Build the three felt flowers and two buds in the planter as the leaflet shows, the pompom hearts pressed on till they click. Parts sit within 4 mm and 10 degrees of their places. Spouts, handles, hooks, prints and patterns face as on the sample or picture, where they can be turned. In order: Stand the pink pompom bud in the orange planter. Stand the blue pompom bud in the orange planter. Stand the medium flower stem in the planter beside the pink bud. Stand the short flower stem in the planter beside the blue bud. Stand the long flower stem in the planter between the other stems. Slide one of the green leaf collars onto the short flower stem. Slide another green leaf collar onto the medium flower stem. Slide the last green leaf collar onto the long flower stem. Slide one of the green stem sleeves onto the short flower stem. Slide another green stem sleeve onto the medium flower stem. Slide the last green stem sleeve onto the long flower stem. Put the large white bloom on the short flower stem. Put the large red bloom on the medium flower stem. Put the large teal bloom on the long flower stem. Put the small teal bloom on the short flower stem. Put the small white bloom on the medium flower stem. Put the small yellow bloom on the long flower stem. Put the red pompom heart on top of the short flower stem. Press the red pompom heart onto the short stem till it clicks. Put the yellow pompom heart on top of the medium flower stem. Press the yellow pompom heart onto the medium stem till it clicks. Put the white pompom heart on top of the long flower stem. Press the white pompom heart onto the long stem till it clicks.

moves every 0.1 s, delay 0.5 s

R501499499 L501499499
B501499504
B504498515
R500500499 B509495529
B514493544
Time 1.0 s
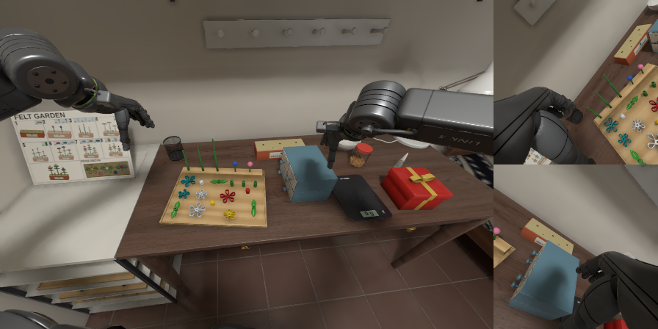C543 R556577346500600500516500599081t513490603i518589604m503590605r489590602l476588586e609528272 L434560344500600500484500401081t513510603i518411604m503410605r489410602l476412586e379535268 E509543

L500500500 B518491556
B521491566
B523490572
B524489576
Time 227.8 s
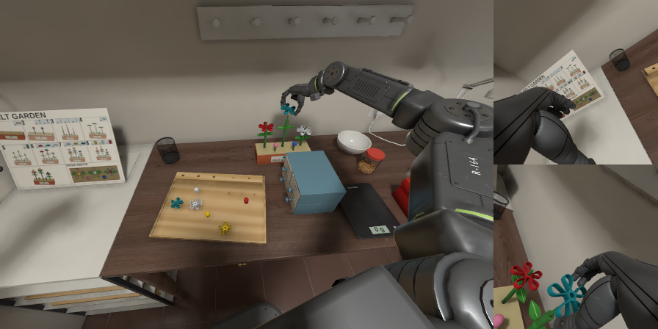C546 R542587409483597518434476571051t512507605i520570605m505571605r492535551l482534546e590549315 L384562295500600500535500406081t513510603i518411604m503410605r489410602l476412586e374537202 E479546

hold
hold
Rt500504500
R499499498
Rt501504500m500497500
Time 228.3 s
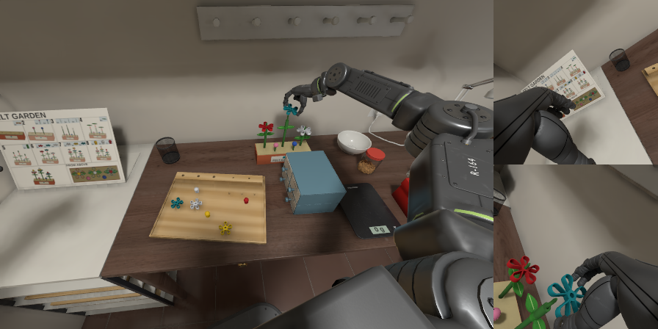C546 R543588409484597518435476572050t512507605i520570605m505570605r492535551l482534546e590550315 L384562295500600500535500406081t513510603i518411604m503410605r489410602l476412586e374537202 E479546

hold
hold
R498503497
R496507495
R496510495
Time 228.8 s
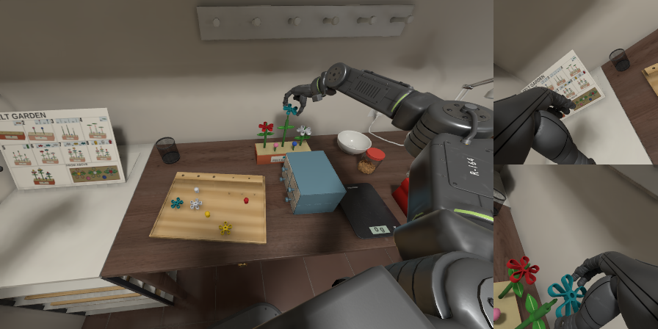C546 R543588409484597518435476572050t512508605i520570605m505570605r492535551l482534546e590549315 L384562295500600500535500406081t513510603i518411604m503410605r489410602l476412586e374537202 E479546

R497509496500501500500e500499500
R498507498
R499505498
R500504499
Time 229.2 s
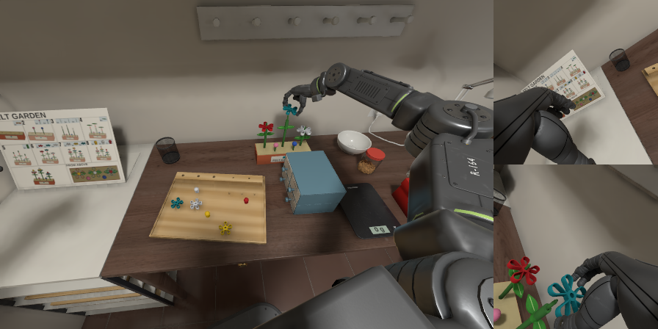C546 R543588409484597518435476572050t512508605i520570605m505570605r492535551l482534546e590550315 L384562295500600500535500406081t513510603i518411604m503410605r489410602l476412586e374537202 E479546

R501503498
R502502498
hold
R501501498
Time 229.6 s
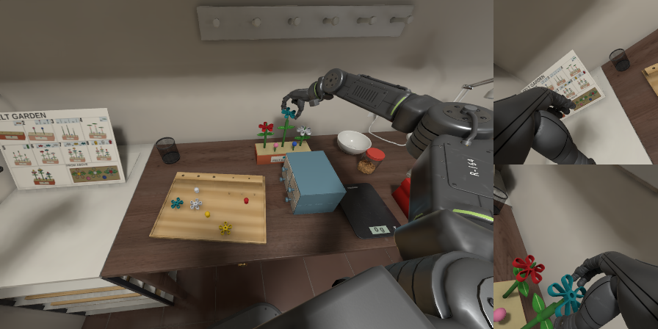C546 R542591408484597518436476573049t512508605i520570605m505570605r492535551l482534546e590550315 L384562295500600500535500406081t513510603i518411604m503410605r489410602l476412586e374537202 E479546

hold
R499501499
R499501500
R498501501498500498500
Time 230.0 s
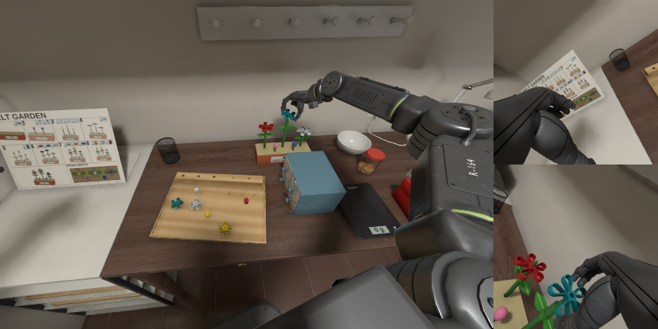C546 R542593408484597518436476573049t512508605i520570605m505570606r492535551l482534546e591550315 L384563295500600500535500406081t513510603i518411604m503410605r489410602l476412586e374537202 E479546

R498500502495500496500
R497500502491500493500
R498500502488500490500t499504500i500498500
R498500501
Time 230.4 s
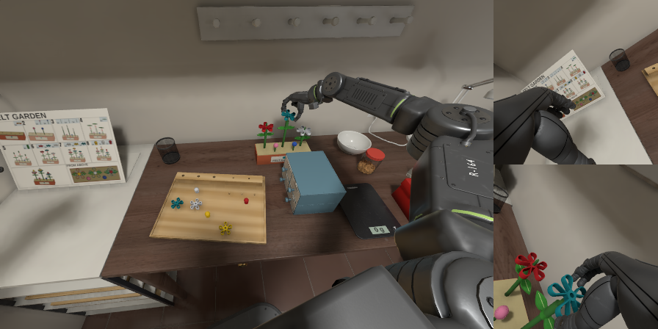C546 R542593408484597518436476573049t512508605i520570605m505570606r492535551l482534546e591551315 L384563295500600500535500406081t513510603i518411604m503410605r489410602l476412586e374537202 E479546

R499499500494500495500
hold
hold
hold
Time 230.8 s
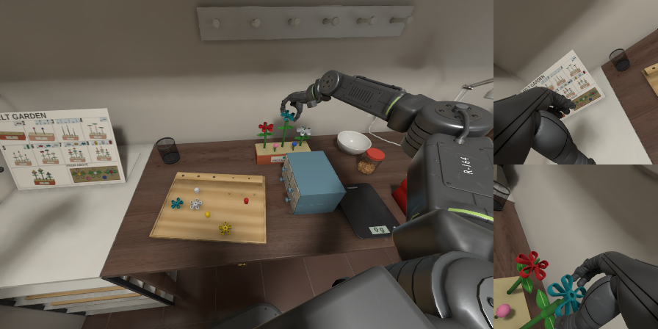C546 R541594409489599512435483574049t512508605i520570605m505570606r492535551l482534546e586549318 L384563295500600500535500406081t513510603i518411604m503410605r489410602l476412586e374537202 E479546

hold
R500500499499500498500
R500501499498500497500
R500502499496500496500t501504500m500497500
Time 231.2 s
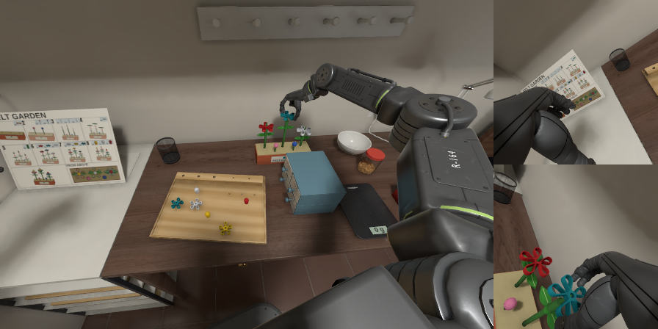C546 R541594409494600505434492575048t512509605i520569606m505570606r492535551l482534546e583548320 L384563295500600500535500406081t513510603i518411604m503410605r489410602l476412586e374537202 E479546

R500503499496500496500
R500505499497500497500
R499508499
R500508498
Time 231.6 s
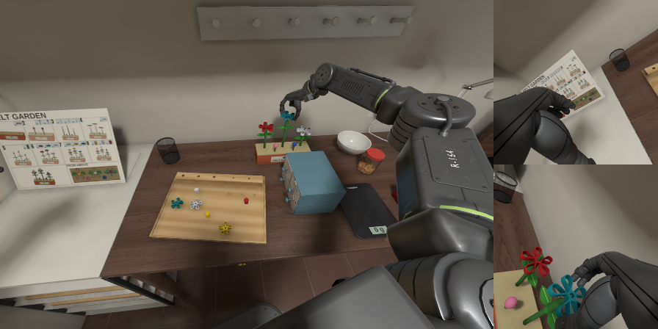C546 R541594409496600504434494575048t512509605i520569606m505570606r492535551l482534546e582548320 L384563295500600500535500406081t513510603i518411604m503410605r489410602l476412586e374537202 E479546

R500507498
hold
hold
hold
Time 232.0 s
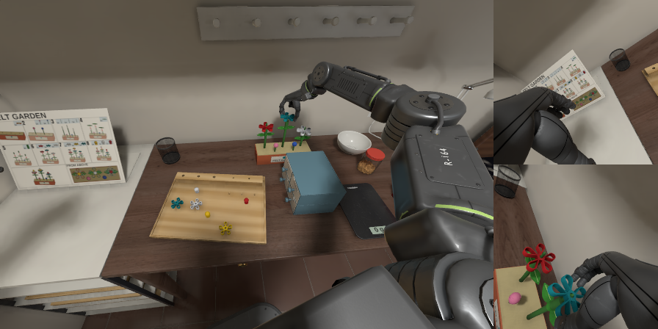C546 R541596409499600500434499575048t512509605i520569606m505569606r492535551l482534546e579548321 L384563295500600500535500406081t513510603i518411604m503410605r489410602l476412586e374537202 E479546

hold
Rt500502500m500499500
R501499499t500499500i500501500m500500501
Rm500501500
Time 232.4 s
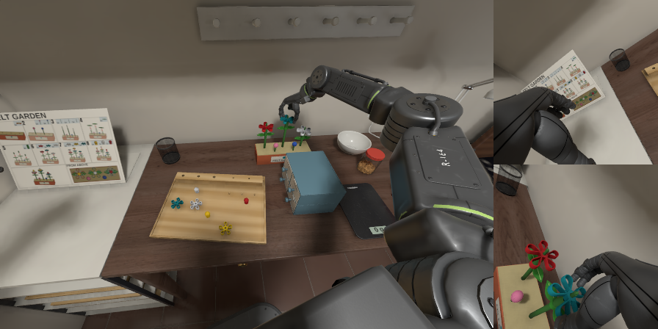C546 R541598409500600500434500575048t512509605i520569605m505569606r492535551l482534546e579549321 L384563295500600500535500406081t513510603i518411604m503410605r489410602l476412586e374537202 E479546

Rt500498500i500502500m500502500
Rt500498500i500503500m500503499
Rt500497500i500503500m500503500
Rt500494500i500506500m500506500r500500502l500500501
Rt500495500m500505500
Ri500504500r500500503l500500502
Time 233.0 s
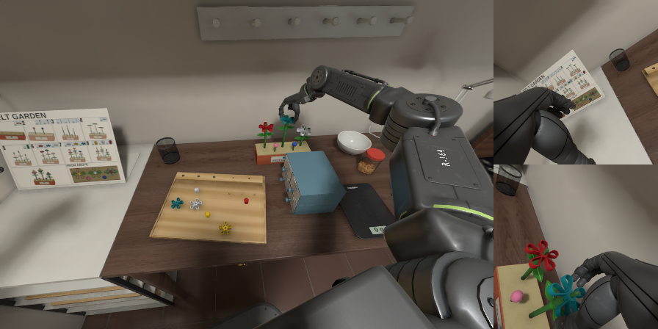C546 R541598409500600500434499575050t512508605i520570606m505570606r492535551l482534546e579549321 L384563295500600500535500406081t513510603i518411604m503410605r489410602l476412586e374537202 E479546

hold
R500498499r500500502
R500497499l500500501
R500492499l500500501
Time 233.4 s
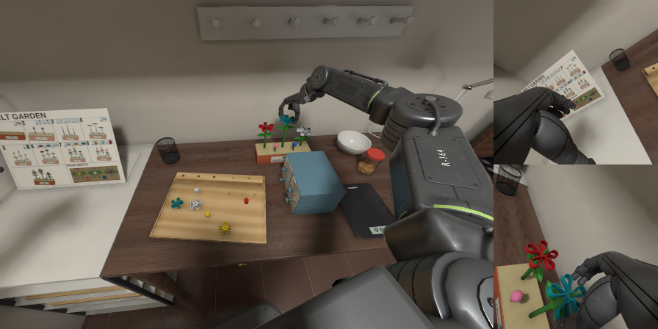C546 R541598409500600500434499575060t512503605i520575606m505575606r492534552l482534547e579549321 L384563295500600500535500406081t513510603i518411604m503410605r489410602l476412586e374537202 E479546

R500485498r500499501
R500480498
R500480498
R501485499l500499501
hold
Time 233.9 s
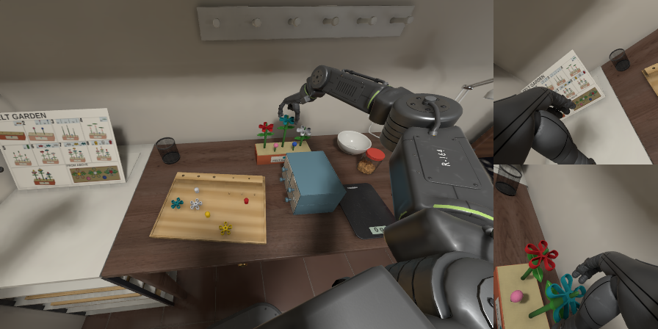C546 R541597409500600500434499575064t512501605i520577606m505578606r492534555l482533549e579549321 L384563295500600500535500406081t513510603i518411604m503410605r489410602l476412586e374537202 E479546

hold
hold
hold
hold
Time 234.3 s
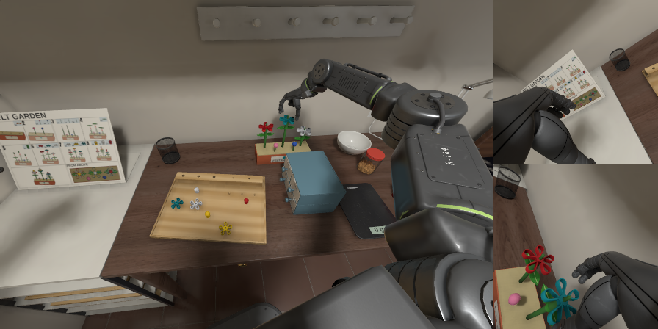C546 R541592409500600500434499575064t512501605i520577606m505578606r492534555l482533549e579547321 L384563295500600500535500406081t513510603i518411604m503410605r489410602l476412586e374537202 E479546

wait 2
R493494494t500503500i500496500m500496500
R485491488e503488497
R470494479500501499500i500496500m500495500e506486494
R458502471t500502500i500496500m500496500
R449511465500502500500t500503500
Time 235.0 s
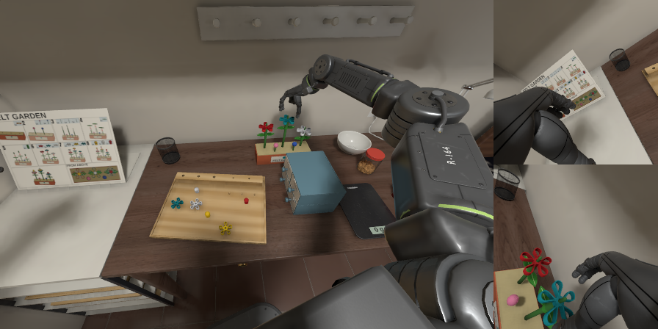C546 R541591409500600500434499575064t512501605i520577606m505578606r492533555l482533550e579546321 L384563295500600500535500406081t513510603i518411604m503410605r489410602l476412586e374537202 E479546

R445517463
R444521461500502501500t500503500e494493502
R443522461t500499500m500499500e487492505
R443523461499502501500t501507500i500496500m500495499r500500499l501500499
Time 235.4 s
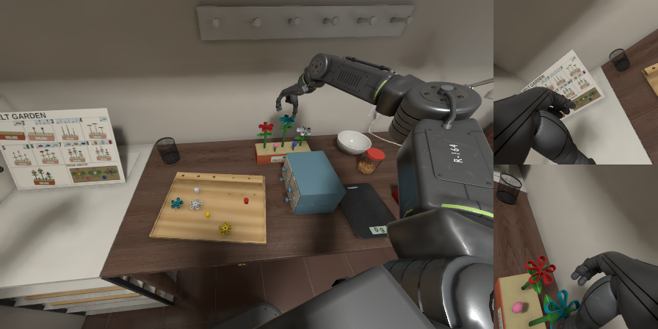C546 R534589404501600500434500575056t512504605i520573606m505572606r492533555l482533550e581543320 L384562295500600500535500406081t513510603i518411604m503410605r489410602l476412586e374537202 E479546

R443523461t500500499i500500499m500500499r500501500l501500500
R444524461t500504500i500498500m500498500
R444524461500502500500t500498500i500502500m500503500r500500501e467496512
R444524462t500499500e464498512
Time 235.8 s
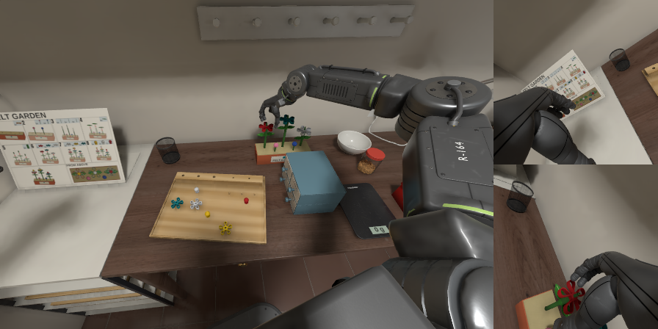C546 R513596391500600501436500577052t512506605i520571606m505571606r492533555l482533550e581540320 L384562295500600500535500406081t513510603i518411604m503410605r489410602l476412586e374537202 E479546

R444523462500502501500m500502500e460500512
R444524462500502501500
R445525462
R445525462
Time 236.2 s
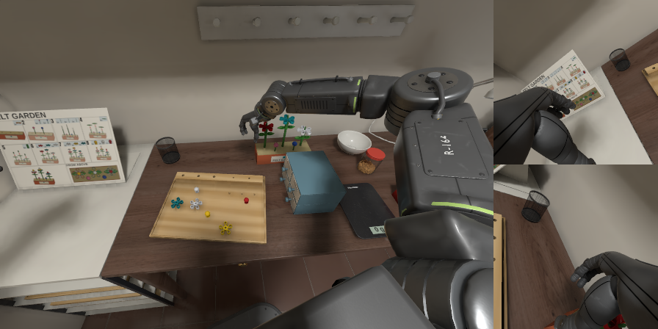C546 R495604379501600500438500578048t513509605i520570605m505570605r492534556l482533550e573539323 L384562295500600500535500406081t513510603i518411604m503410605r489410602l476412586e374537202 E479546

R445525462500502501500e451513507
R445525462
R444525462500502500500
R445525462500502500500
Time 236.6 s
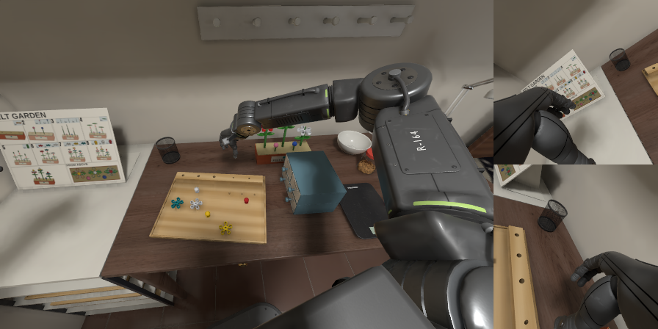C546 R479611369501600500439500579050t513508605i520570605m505571605r492534556l482533550e560539327 L384562295500600500535500406081t513510603i518411604m503410605r489410602l476412586e374537202 E479546

R445525463e444523495
R447526464500502501500e445522491
R449526465500502501500e446523488
R456525469e453524486
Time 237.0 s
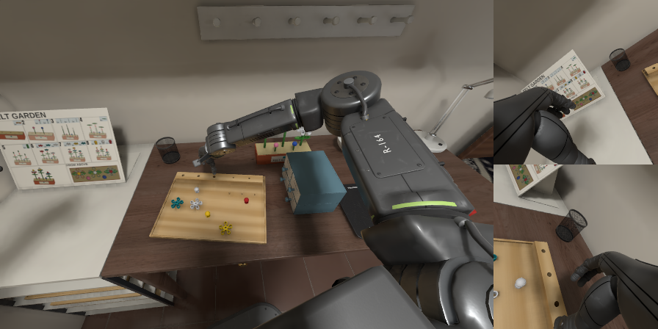C546 R461619357500600500440500580050t513508605i520570605m505571605r492534556l482533550e544544329 L384562295500600500535500406081t513510603i518411604m503410605r489410602l476412586e374537202 E479546

R465523475e460521486
R477520483e473518489
R487516490
R494510495
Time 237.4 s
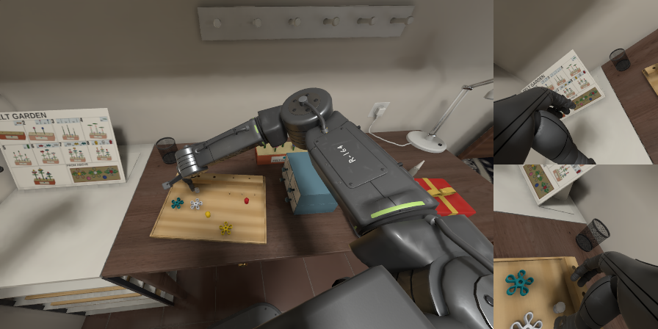C546 R443628345501600500442501582050t513508605i520570605m505571605r492534556l482533550e526552326 L384563295500600500535500406081t513510603i518411604m503410605r489410602l476412586e374537202 E479546

hold
hold
hold
hold
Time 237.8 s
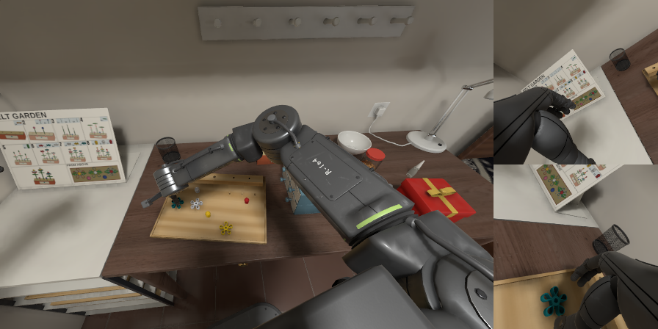C546 R434635339501600500443500582050t513508605i520570605m505571605r492534556l482533550e516557323 L384563295500600500535500406081t513510603i518411604m503410605r489410602l476412586e374537202 E479546

hold
hold
R503499500
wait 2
R502499500
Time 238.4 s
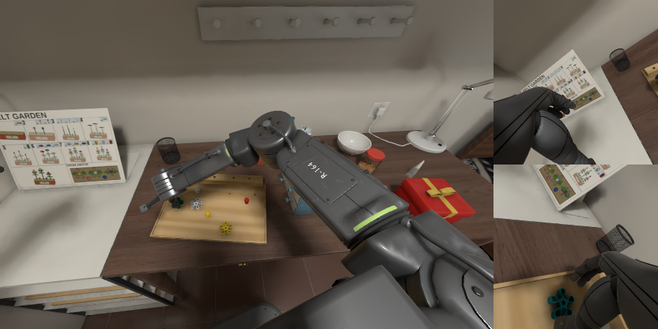C546 R433637338500600500443500582050t513508605i520570605m505571605r492534556l482533550e515559322 L384563295500600500535500406081t513510603i518411604m503410605r489410602l476412586e374537202 E479546

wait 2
R502506503500502500500e499510499
R503513506500504500500e502521499
R503519506
R502520504
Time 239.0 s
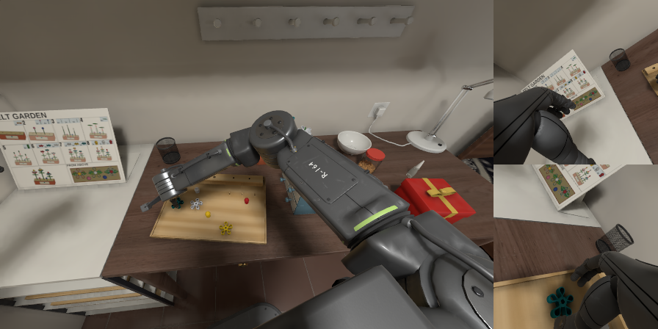C546 R433637339500600500443500582050t513508605i520570605m505571605r492534556l482533550e515559323 L384563295500600500535500406081t513510603i518411604m503410605r489410602l476412586e374537202 E479546

R501517501
R501513499
R502508499
hold
hold
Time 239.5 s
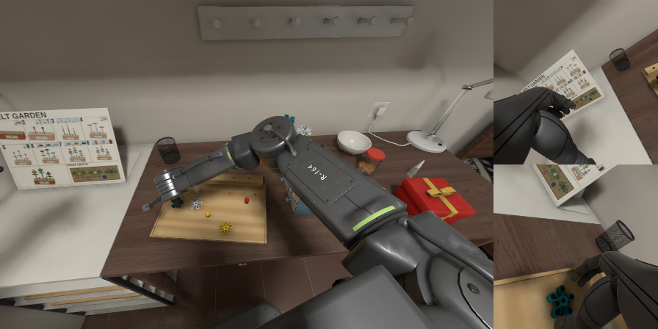C546 R434641340500600500445501584050t513508605i520570605m505571605r492534556l482533550e516565322 L384562295500600500535500406081t513510603i518411604m503410605r489410602l476412586e374537202 E479546

hold
hold
Rt500505500i500495500m500495500
hold
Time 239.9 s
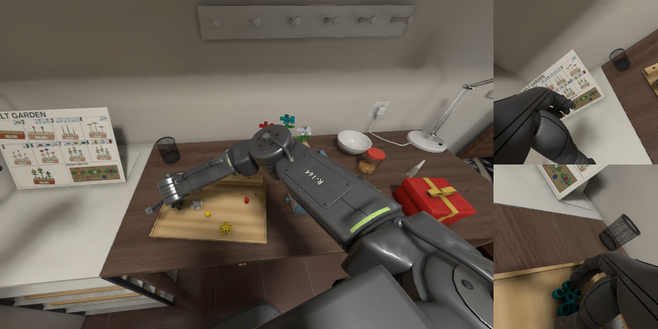C546 R434645340500600500446500584050t513508605i520570605m505571605r492534556l482533550e515567322 L384562295500600500535500406081t513510603i518411604m503410605r489410602l476412586e374537202 E479546

Rt500505500i500495500m500495500
Rt500504500i500495500m500495500
Rt500501500i500499500m500499500
Rt500504500i500499500m500499500r500500498l500500499
Rl500500498
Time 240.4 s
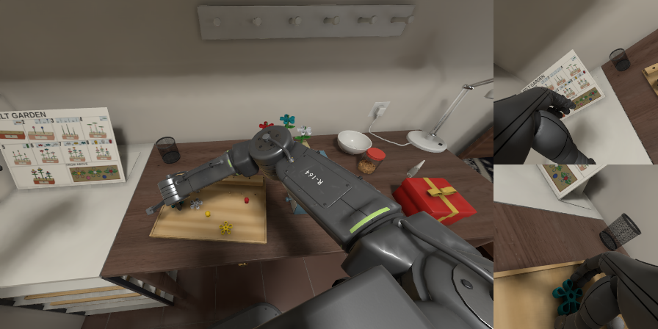C546 R434645340500600500446500584043t513512605i520566605m505567605r492534556l482533550e515567322 L384562295500600500535500406081t513510603i518411604m503410605r489410602l476412586e374537202 E479546

Rt500506499i500498499m500497499r500500497
Ri500497499l500500498
Rr500500498
Rl500501499
Rr500501498l500501499
R501498499
R501492500
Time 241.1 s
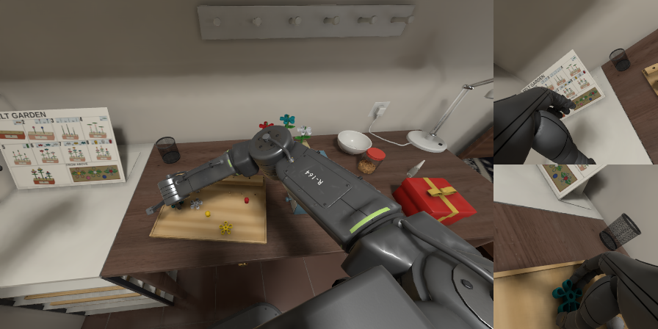C546 R434645340500600500446500584039t513513605i520565605m505565605r492534553l482533548e515567322 L384562295500600500535500406081t513510603i518411604m503410605r489410602l476412586e374537202 E479546

R504484501501501500500
R514475506
R527468513501502501500e525475513
R541466521502504501500
R551466526502506502500
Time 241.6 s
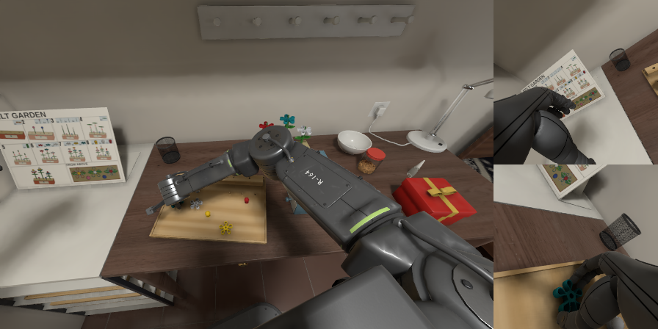C546 R434644340500600500446500584038t512514604i520564605m505565605r492534551l482534546e515567322 L384562295500600500535500406081t513510603i518411604m503410605r489410602l476412586e374537202 E479546

R558468529503507501500
R560469531503507501500e556477510
R561470532503506501500e556476506
R562471532502506501500e558476502
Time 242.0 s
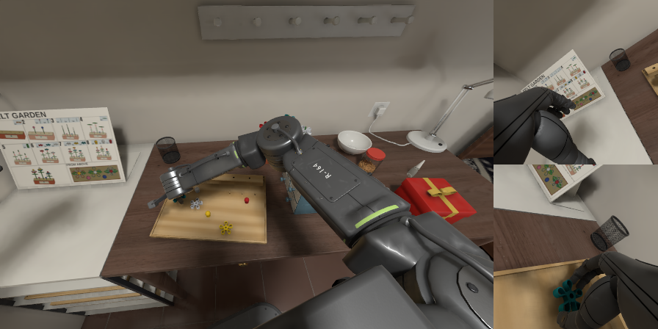C546 R440636344500600501447499585038t512514604i520564605m505564605r492534551l482534546e523560325 L385562295500600500535500406081t513510603i518411604m503410605r489410602l476412586e375536202 E479546

R562472532502506501500e557479498
R562471532502506501500t501504500i499498500m500498500e556482495
R562472531503506501500e554486492
R562472531503506501500e552486489
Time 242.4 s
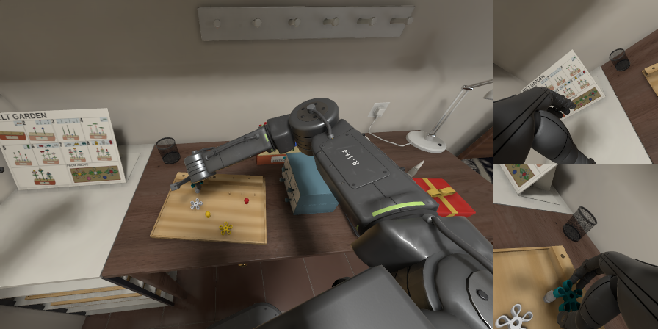C546 R458626354498600505454495589037t512514604i520564605m505564605r492534551l482534546e540553329 L384563295500600500535500406081t513510603i518411604m503410605r489410602l476412586e374537202 E479546

R562473531503506501500e551488486
R562472532502506501500e547489484
R562472532502506501500e545491482
R561473532503505501500i500497500m500497499e541492481
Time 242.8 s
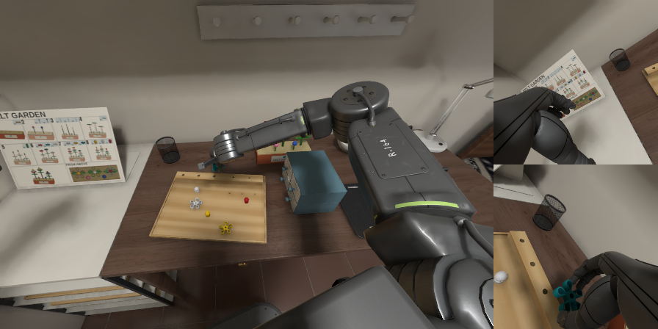C546 R479613365497600508460492591037t513515604i520564605m505564605r492534551l482534546e560542329 L385558296500600500535500406081t513510603i518411604m503410605r489410602l476412586e376533202 E479546

R561473532503506501500
R561473532503506500500
R562473532503506500500
R562473532503506500500
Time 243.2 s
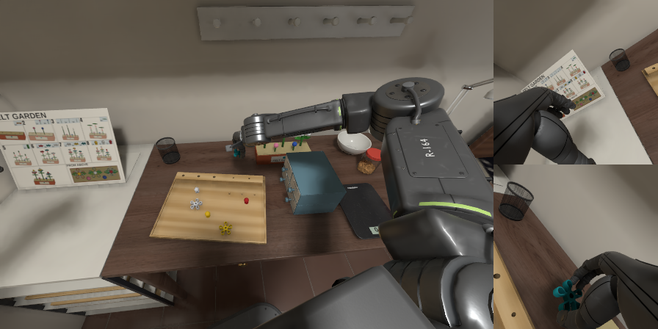C546 R500607376496599511467488594036t513515604i519563605m505564605r492534551l482534546e575543323 L384563295500600500535500406081t513510603i518411604m503410605r489410602l476412586e374537202 E479546

R562474532503506500500e524499483
R562473532503506501500e520499485
R562474531503506501500e516498487
R561475531503506501500
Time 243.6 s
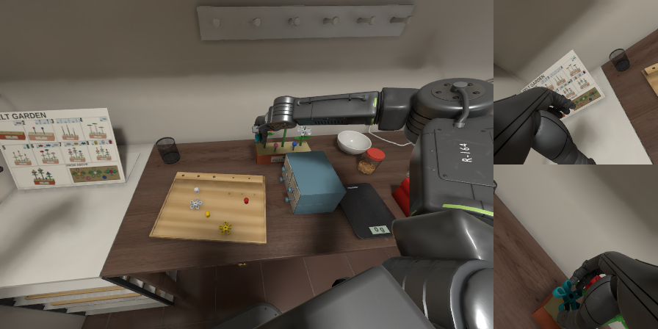C546 R517600385496599514472486595036t513515604i520563605m505563605r492534551l482534546e587541316 L384562295500600500535500406081t513510603i518411604m503410605r489410602l476412586e374537202 E479546

R561480531504507500500
R559488531504508500500
R553505527504507500500
R545522522504506500500
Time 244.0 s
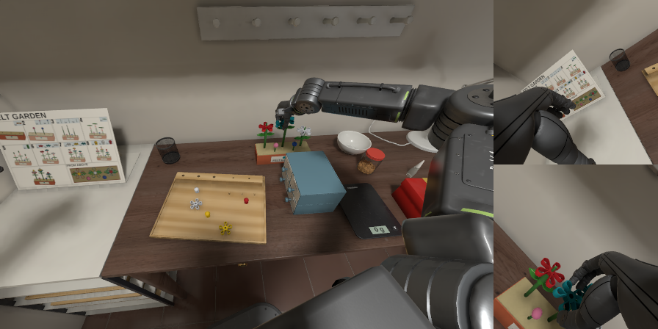C546 R537591396496598517478483596036t513515604i520562605m505563605r492534551l482534546e594541311 L384563295500600500535500406081t513510603i518411604m503410605r489410602l476412586e374537202 E479546

R531535515503505500500t500505499m500498500
R518540509503504500500e496511505
R508535503
R503527500
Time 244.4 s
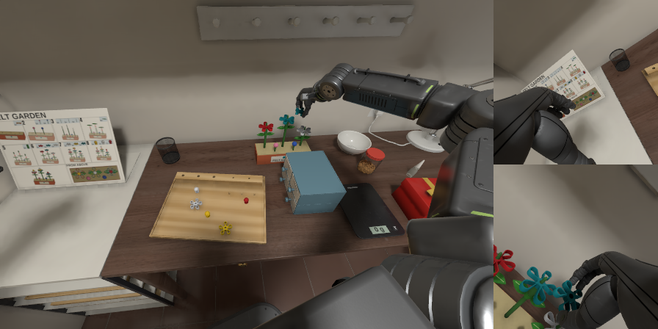C546 R557588407497598521487479597035t513515604i520562605m505563605r492534551l482534546e597542309 L384562295500600500535500406081t513510603i518411604m503410605r489410602l476412586e374537202 E479546

R501515499501501500500
hold
hold
hold
